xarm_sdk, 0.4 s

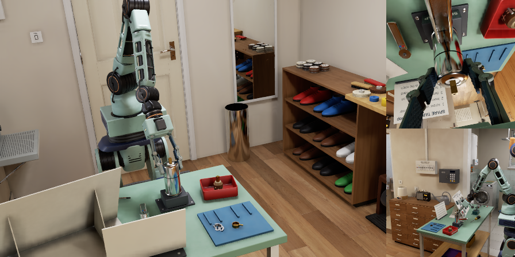R 532 44 150, 59 5 -81, -9 100 -1, 57. Base. Camera 1864 -289 838, -88 29 -37, 34 94 -8
arm.set_servo_cartesian([531.6, 44.2, 150.1, -179.5, 36.1, -174.3])
arm.set_gripper_position(350)
base.move(0.0, 0.0, 0.0)

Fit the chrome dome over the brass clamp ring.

arm.set_servo_cartesian([532.5, 43.4, 153.1, -179.5, 36.6, -174.8])
arm.set_gripper_position(524)
base.move(0.1, -0.2, 0.0)
